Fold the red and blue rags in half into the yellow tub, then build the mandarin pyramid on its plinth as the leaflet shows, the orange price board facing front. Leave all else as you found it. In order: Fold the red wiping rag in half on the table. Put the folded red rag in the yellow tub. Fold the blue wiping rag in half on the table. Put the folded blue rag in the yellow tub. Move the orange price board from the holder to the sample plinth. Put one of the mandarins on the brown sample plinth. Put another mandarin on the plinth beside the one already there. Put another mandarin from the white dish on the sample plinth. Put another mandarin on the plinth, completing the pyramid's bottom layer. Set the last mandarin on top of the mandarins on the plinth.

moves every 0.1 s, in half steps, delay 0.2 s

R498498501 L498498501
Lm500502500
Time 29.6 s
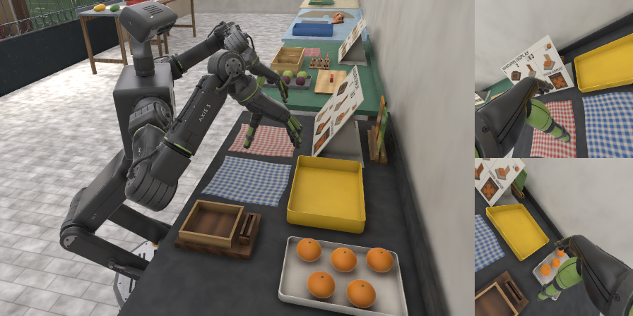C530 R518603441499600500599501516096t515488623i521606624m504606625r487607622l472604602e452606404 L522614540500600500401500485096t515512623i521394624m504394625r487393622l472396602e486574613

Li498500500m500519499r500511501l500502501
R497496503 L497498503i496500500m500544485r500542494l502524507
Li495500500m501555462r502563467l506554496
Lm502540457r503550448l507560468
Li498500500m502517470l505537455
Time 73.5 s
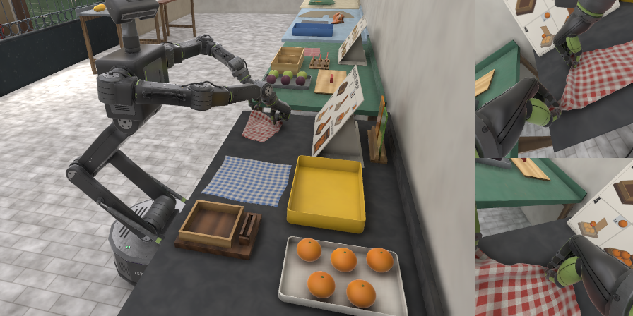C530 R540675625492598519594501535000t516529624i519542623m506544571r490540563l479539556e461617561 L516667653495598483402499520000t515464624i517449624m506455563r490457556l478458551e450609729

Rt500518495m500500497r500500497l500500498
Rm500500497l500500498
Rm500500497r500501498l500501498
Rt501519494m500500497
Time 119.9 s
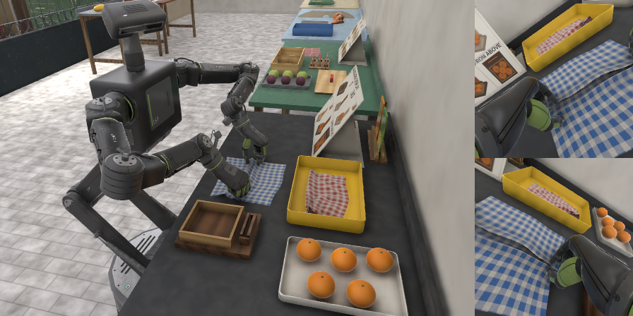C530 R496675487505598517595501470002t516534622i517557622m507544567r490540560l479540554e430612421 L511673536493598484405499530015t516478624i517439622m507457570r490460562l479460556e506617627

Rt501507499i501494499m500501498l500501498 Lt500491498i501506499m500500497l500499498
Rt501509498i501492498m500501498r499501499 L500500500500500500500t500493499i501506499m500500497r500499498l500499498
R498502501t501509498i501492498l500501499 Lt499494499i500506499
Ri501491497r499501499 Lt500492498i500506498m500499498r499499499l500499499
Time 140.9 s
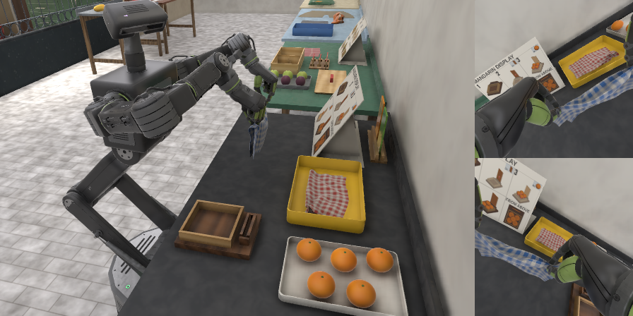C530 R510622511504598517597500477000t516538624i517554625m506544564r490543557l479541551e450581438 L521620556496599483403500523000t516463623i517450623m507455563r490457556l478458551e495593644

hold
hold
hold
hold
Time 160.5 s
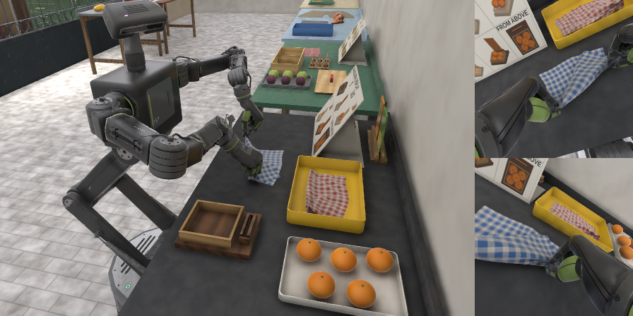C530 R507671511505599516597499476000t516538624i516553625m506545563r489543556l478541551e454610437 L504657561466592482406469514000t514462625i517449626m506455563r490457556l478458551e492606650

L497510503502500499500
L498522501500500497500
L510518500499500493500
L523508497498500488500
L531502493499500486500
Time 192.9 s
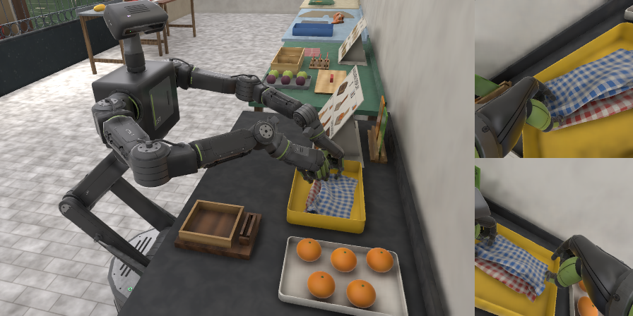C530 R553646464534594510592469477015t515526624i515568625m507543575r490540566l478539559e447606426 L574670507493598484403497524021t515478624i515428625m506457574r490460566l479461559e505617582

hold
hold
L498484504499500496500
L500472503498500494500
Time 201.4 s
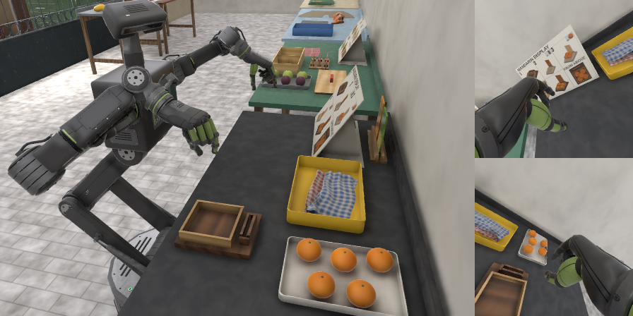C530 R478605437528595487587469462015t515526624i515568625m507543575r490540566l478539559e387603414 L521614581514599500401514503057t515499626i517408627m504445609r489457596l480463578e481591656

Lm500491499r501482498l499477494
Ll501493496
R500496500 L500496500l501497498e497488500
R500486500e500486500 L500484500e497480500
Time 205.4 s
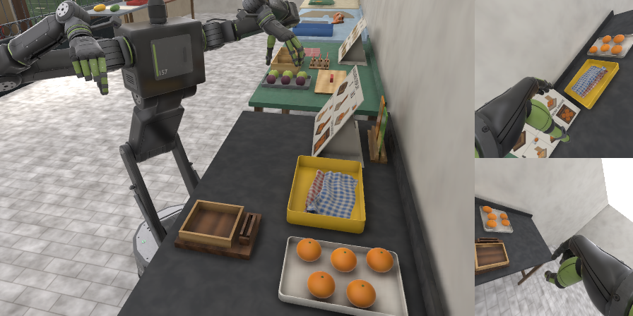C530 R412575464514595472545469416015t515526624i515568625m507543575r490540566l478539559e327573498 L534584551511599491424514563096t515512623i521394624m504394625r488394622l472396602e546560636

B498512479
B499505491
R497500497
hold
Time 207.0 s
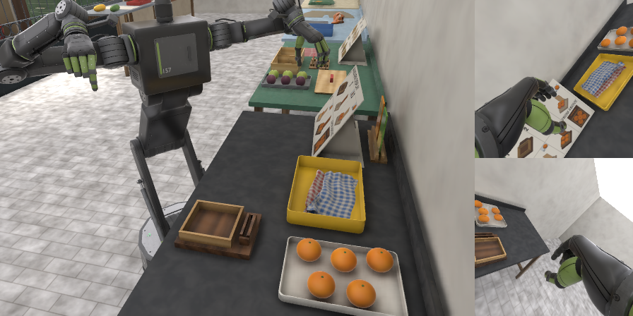C530 R405575470512595471538469413015t515526624i515568625m507543575r490540566l478539559e322573516 L561587557507600494420509560056t515490624i521421625m504417625r488417622l472414609e554568644

L596506538503484503500t500491500i500505500m500510500r500505500l500504500
L594508540503484503500t500492500i500503500m500505500r500505500l500504500
L594508540501486502500t500497500i500501500m500503500l500503500
L596506538501486502500i500502500m500501500
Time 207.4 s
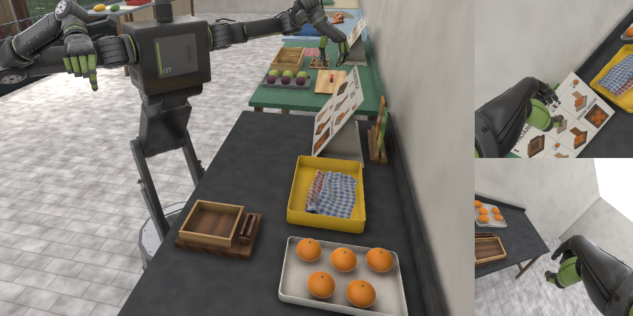C530 R405575470512595471538469413015t515526624i515568625m507543575r490540566l478539559e322573516 L582589566504600497414505551031t515477625i521432625m504431625r488429622l472427609e552571651

L596506538503486503500t500495498i500504499m500502499e501496494
L593512535504486502500t500498500i501500500m501500500e502492490
L590520532503486500500i500499500m500500501
L581530527501490502500m500499501
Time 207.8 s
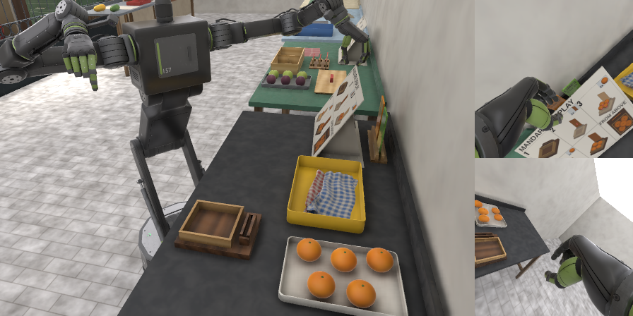C530 R405575471512595471538469413015t515526624i515568625m507543575r490540566l478539559e322573516 L601590573501600498410502543026t515474624i521434625m504433625r488432622l472430609e552571651

L569538519500494500500
L558546512502496499500
L550552508
L547554503
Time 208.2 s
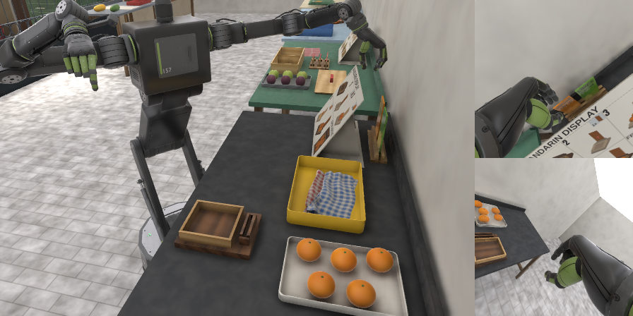C530 R405575470512595471538469413015t515526624i515568625m507543575r490540566l478539559e322573516 L621599580499600500406500535026t515473624i521433625m504432626r488432622l472430609e553571647

L542554502
L533544499
L523530502
L511514501
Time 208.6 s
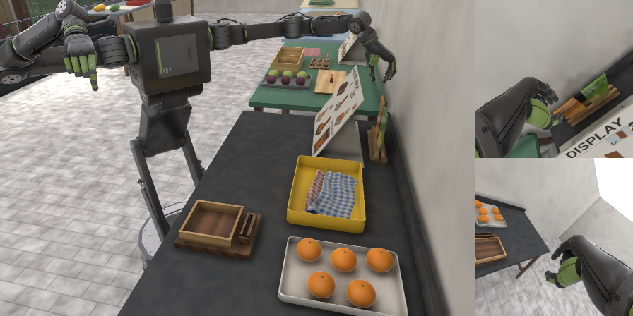C530 R405575470512595471538469413015t515526624i515568625m507543575r490540566l478539559e322573516 L632611580499600500406499535026t515473624i521433625m504432626r488432622l472430609e555573643

L501504502
L498498501
hold
hold
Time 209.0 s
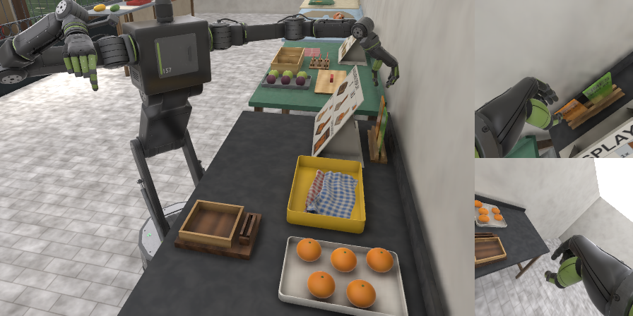C530 R405575470512595471538469413015t515526624i515568625m507543575r490540566l478539559e322573516 L634614580500600500406500535026t515473624i521433625m504432626r488432622l472430609e555574641

hold
hold
L496496501
L494494499
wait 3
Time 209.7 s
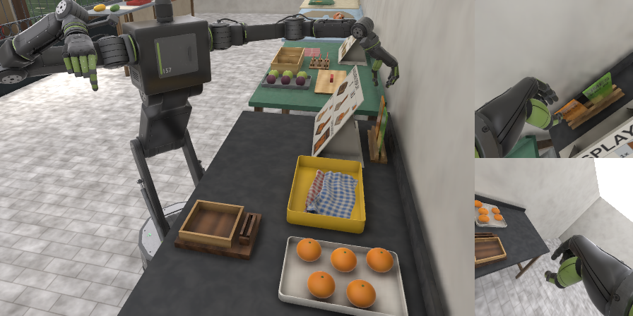C530 R405575470512595471538469413015t515526624i515568625m507543575r490540566l478539559e322573516 L634614580500600500406500534026t515473624i521433625m504432626r488432622l472430609e555574641

L506514501
L512532498500502500500
L516544497
L516548497500502500500
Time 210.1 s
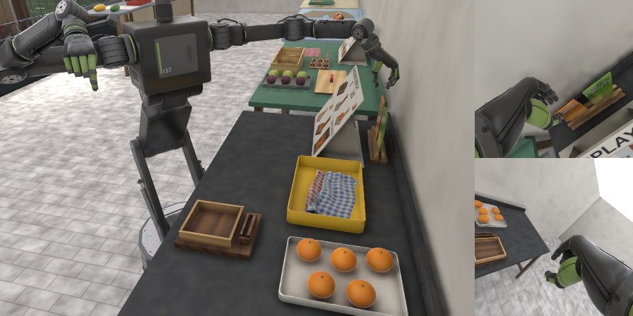C530 R405575470512595471538469413015t515526624i515568625m507543575r490540566l478539559e322573516 L635616580500600500406500535026t515473624i521433625m504432626r488432622l472430609e556574640

L509548498
L501544502
L497542503e502508499
L497542503t500495500i500504500m500506499r500505500l500505500e500508497
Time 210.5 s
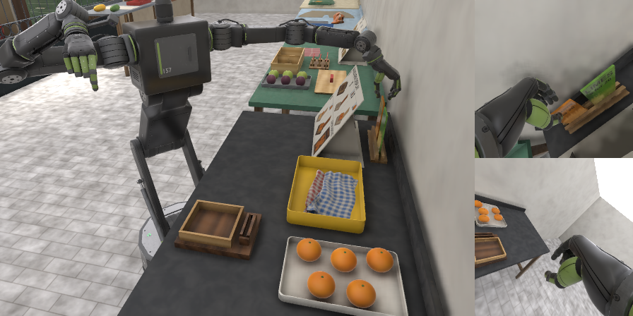C530 R405575470512595471538469413015t515526624i515568625m507543575r490540566l478539559e322573516 L638628579499600500407499536026t515473624i521433625m504432626r488432622l472430609e556577636

L498536501e499506498
L498530501t500495500i500505500m500506500r500505500l500505500
L498514501t500495500i500505500m500504500r500505500l500505500
Lt500496500i500505500m500505500r500505500l500506500
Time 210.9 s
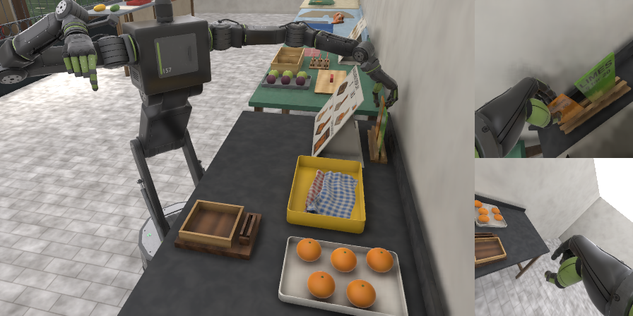C530 R405575470512595471538469413015t515526624i515568625m507543575r490540566l478539559e322573516 L638637579500600500407500536017t515469624i521437625m504438625r488436622l472434609e556579636

Lt500495500i500505500m500505500r500505500l500506500
Lt500495500i500505500m500505500r500505500l500506500
Lt500495500i500505500m500505500r500505500l500506500
Lt500499500i500502500m500505500r500505500l501505500
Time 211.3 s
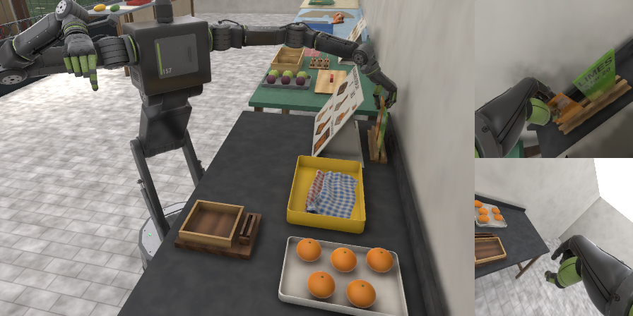C530 R405575470512595471538469413015t515526624i515568625m507543575r490540566l478539559e322573515 L638638579500600500407500536006t515464625i521443625m504443625r488442622l472441609e556580636

Lt500495498i500503499m500500499r500505500l501504500
L497498500t501489496i500505498m500501499
Lt501484494i499507497m500502498
L497496500499502498500r500503499
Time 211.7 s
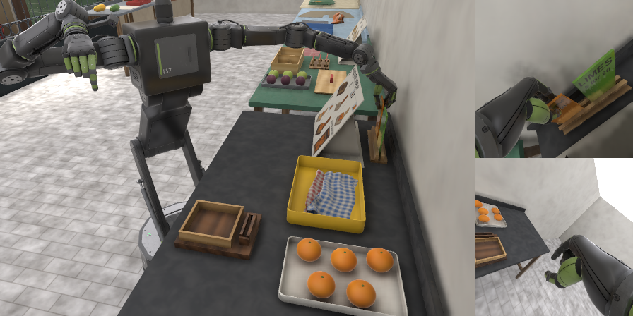C530 R405575470512595471538469413015t515526624i515568625m507543575r490540566l478539559e322573515 L638638579500600500407500536003t515463625i521444626m504446625r488448622l473447610e556580636

L497488500i499508497m500504498r500504498l500501500
L498470501
L498452501
L498438501
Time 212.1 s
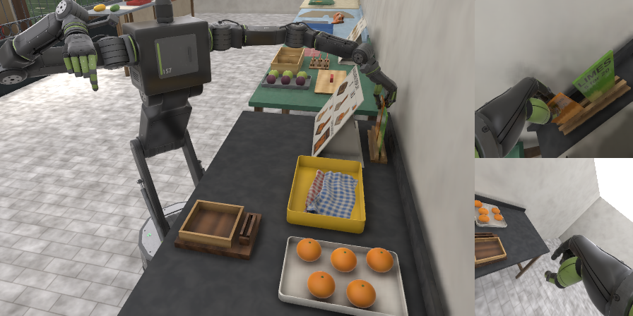C530 R405575470512595471538469413015t515526624i515568625m507543575r490540566l478539559e323573515 L638637579500600500407500536001t515461624i520444625m504446625r487449622l473448609e556580636

L497424500
L496408498
L493396501
L487390500500498500500
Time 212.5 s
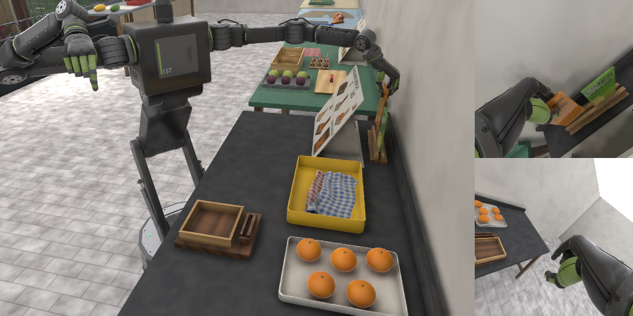C530 R405575471512595471538469413015t515526624i515568625m507543575r490540566l478539559e322573516 L638625579500600499407501536001t515461624i520444626m504446625r487450621l473449609e556577637

L484390500
L484388500
L482390499e499456483
L475392497
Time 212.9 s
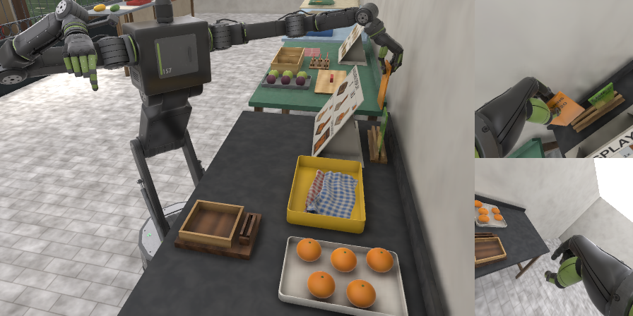C530 R405575470512595471538469413015t515526624i515568625m507543575r490540566l478539559e322573516 L636599579501600499407501536001t515461624i520444626m504446625r487450621l473449609e556570636

L466394496
L452400495
L437412489500504500500
L418438481500510500500
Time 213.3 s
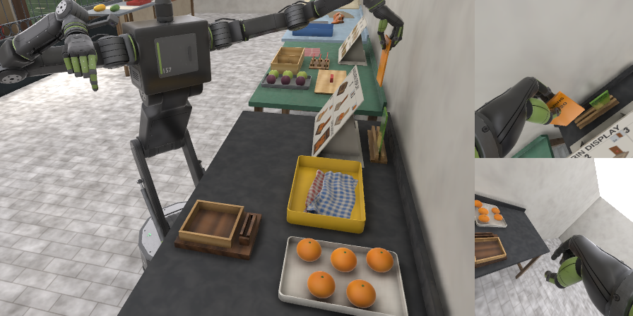C530 R405575470512595471538469413015t515526624i515568625m507543575r490540566l478539559e322573516 L630576578500600499407501536001t515461624i520444626m504446625r487450621l473449609e555562633

L405462474500516500500
L398482472500520503500t500486495i500510496m501502499r501502499e494504533
L395496469500520503500
L396504463500520503500
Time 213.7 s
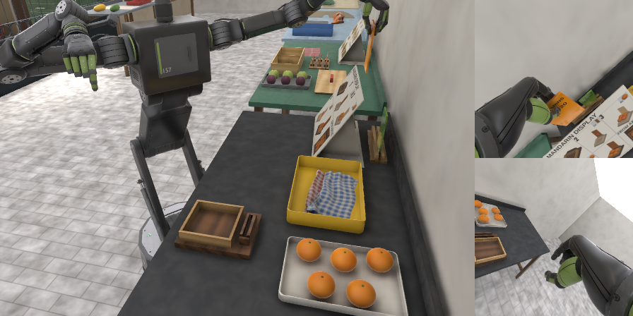C530 R405575470512595471538469413015t515526624i515568625m507543575r490540566l478539559e322573516 L612564574501600499410501544001t515461624i520444626m504446625r487450621l473449609e554559636

L396508458500522503500
L398512454498522504500
L401514451497522505500
L405516446497522505500
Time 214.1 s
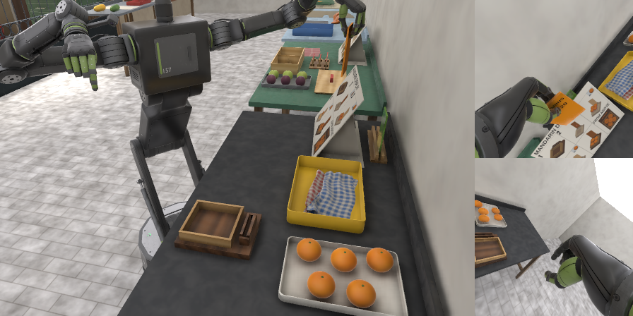C530 R405575470512595471538469413015t515526624i515568625m507543575r490540566l478539559e322573516 L592565567501600499417501556001t515461624i521444625m505446625r488449622l473449609e554561640

L407518442497522505500e502492480
L408520443497520505500e502490477
L408518443497520505500e503492469
L408518443497522505500e504494463
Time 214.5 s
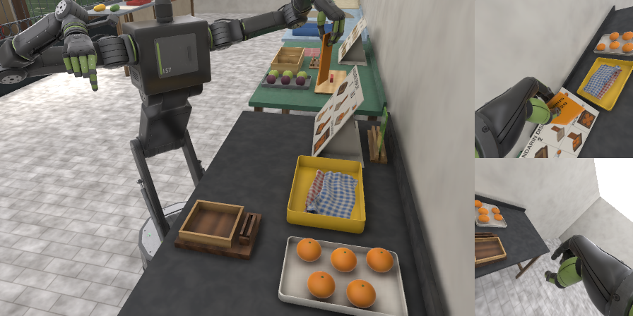C530 R405575470512595471538469413015t515526624i515568625m507543575r490540566l478539559e322573516 L569569553497600497428500570001t515461624i521444625m505446625r488449622l473449609e554560638

L411520444497520505500e503492459
L411518444495520504500
L411518444497520503500
L411518444498520504500
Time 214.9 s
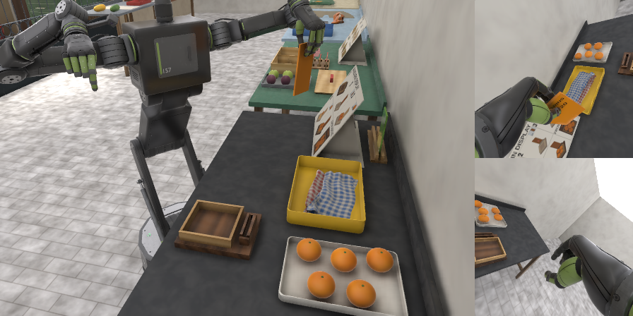C530 R405575470512595471538469413015t515526624i515568625m507543575r490540566l478539559e322573516 L549573540494600496440500580001t515461624i521444625m505446625r488449622l473449609e555559630

L411516444497520505500
L409518445497520505500e492490439
L410518447495520504500e488488438
L410516447495520504500
